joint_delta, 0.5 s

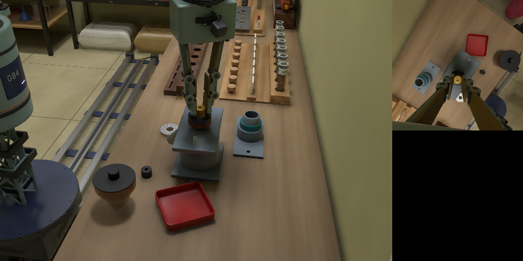R joints 21 44 89 0 47 -138, 830 -314 181, 0 0 -100, -90 -44 0, 23. Torso joints 164. Camera 940 -1075 637, -13 81 -57, 99 16 1

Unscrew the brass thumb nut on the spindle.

R500500500499500202511
